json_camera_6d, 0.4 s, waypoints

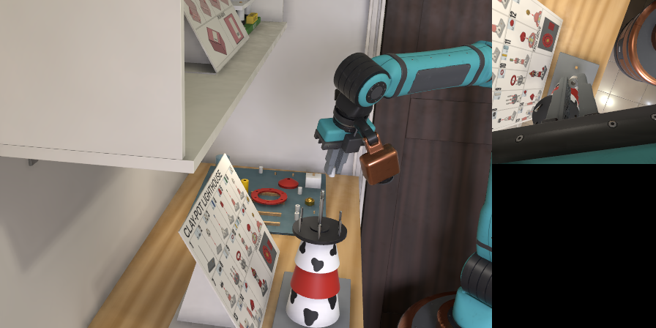R 188 7 1298, -15 75 64, 94 -10 34, 12. Camera 1557, 3 -93 -37
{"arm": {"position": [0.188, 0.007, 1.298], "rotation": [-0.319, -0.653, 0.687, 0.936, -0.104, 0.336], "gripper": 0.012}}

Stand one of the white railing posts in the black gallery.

{"arm": {"position": [0.170, 0.013, 1.185], "rotation": [-0.320, -0.652, 0.688, 0.936, -0.105, 0.336], "gripper": 0.000}}
